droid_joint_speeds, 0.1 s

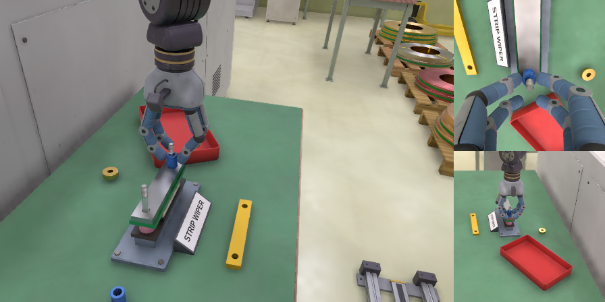R joints 36 30 106 1 44 -36, 744 -315 97, 1 0 -100, 100 -1 1, 18, tips 19 -17 147, 18 17 147, -18 17 147, -18 -17 147. Torso joints 340. Base. Camera 578 185 433, 12 -83 -54, -98 -19 6

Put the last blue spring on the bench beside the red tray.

[0.00, 0.00, 0.00, 0.00, 0.00, 0.00, 0.90, 0.000, 0.012, -0.009, 0.000, -0.027, -0.014, 0.000, -0.024, -0.015, 0.000, 0.024, -0.015, 0.000, 0.000, 0.000, 0.00]
